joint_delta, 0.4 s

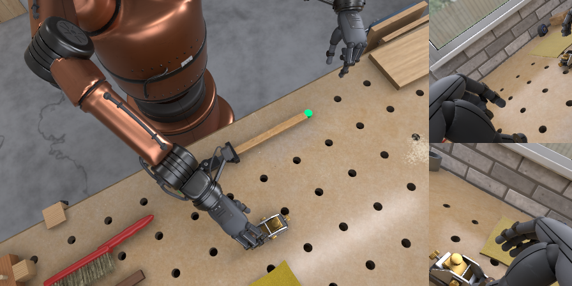R joints 5 71 15 58 -37 3 28, 745 -34 89, 22 45 -87, 97 -2 24, 56, tips 12 5 105, 18 74 106, 3 74 105, -10 74 102. L joints 34 28 9 104 -104 -26 74, 548 294 178, 22 -37 -90, -95 14 -29, 26, tips 13 -13 104, 13 -66 105, 5 -37 62, -8 -34 56. Torso joints 199. Camera 868 -122 826, -41 13 -90, 47 88 -9

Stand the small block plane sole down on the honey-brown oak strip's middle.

R496583580340485635433501t500500500i500500500m500500500 L499502454450418440590499t500500500i500499500m500500499r500500500
